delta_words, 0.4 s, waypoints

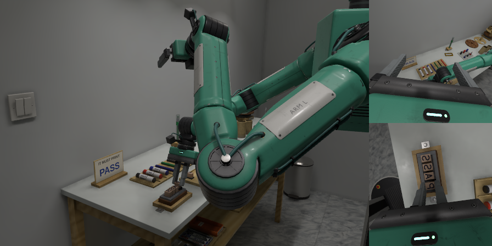R -18 466 979, -20 92 -34, -85 1 53, 20. L -16 41 914, -38 39 84, 92 6 39, 110. Camera 1377, 0 24 97, 100 -1 0

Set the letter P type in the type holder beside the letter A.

R down 6 cw 1 close 5 L away 1 tipaway 0
